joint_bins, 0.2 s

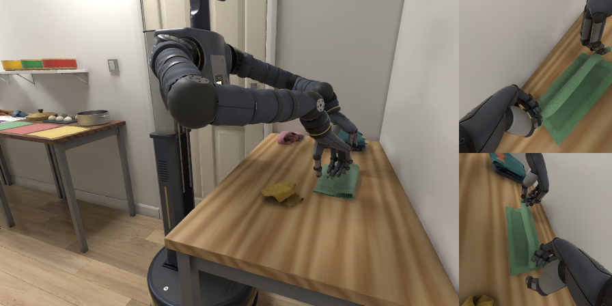R joints 66 51 -82 109 64 -52 15, 509 -139 875, -3 -4 -100, 69 73 -5, 29, tips 15 25 125, 21 69 125, 4 69 125, -13 70 122, -27 72 109. L joints 65 36 -80 103 44 -67 51, 551 83 875, -6 2 -100, -94 34 6, 1, tips 16 -41 122, 21 -58 125, 4 -57 124, -12 -55 121, -28 -57 109. Torso joints 698. Base. Camera 513 -878 1172, -36 87 -32, 93 38 -2

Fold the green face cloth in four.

126 128 125 131 127 126 124 78 128 128 128 128 128 128 128 128 128 128 128 128 128 128 128 124 128 126 131 126 126 131 0 128 128 128 128 128 128 128 128 128 128 128 128 128 128 128 128 128 128 128
